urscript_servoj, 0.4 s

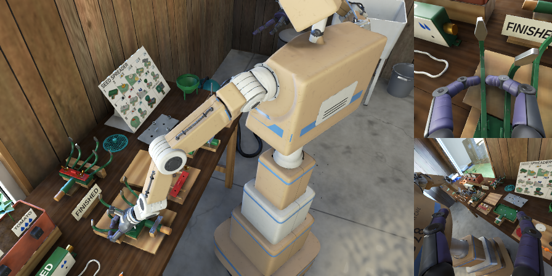R joints 66 59 -37 124 -57 29 -157, 339 -123 1351, 7 91 -40, 86 -26 -44, 126, tips 0 -74 146, 0 74 147. L joints 23 67 -115 56 24 -27 -121, 210 758 867, 45 57 -69, 79 -62 0, 8, tips 0 13 130, 0 -12 131. Torso joints 696. Base. Camera -494 821 1955, 56 -43 -71, -61 -79 -1
servoj([1.1497, 1.0345, -0.6419, 2.1671, -0.9927, 0.5006, -2.7405]) # right
rq_move(0) # right
set_thumb([0.000, -0.074, 0.146]) # right
set_index([0.000, 0.074, 0.147]) # right
servoj([0.3993, 1.1754, -2.0144, 0.9710, 0.4202, -0.4780, -2.1190]) # left
rq_move(239) # left
set_thumb([0.000, 0.013, 0.130]) # left
set_index([0.000, -0.012, 0.131]) # left
set_torso([0.696])
set_base([0.000, 0.000, 0.0000])

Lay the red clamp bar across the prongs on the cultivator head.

servoj([1.1489, 1.0356, -0.6415, 2.1675, -0.9922, 0.5013, -2.7408]) # right
servoj([0.5104, 1.4973, -2.0050, 1.4685, 0.4626, -0.6080, -2.3358]) # left
rq_move(228) # left
set_thumb([0.000, 0.015, 0.130]) # left
set_index([0.000, -0.015, 0.131]) # left
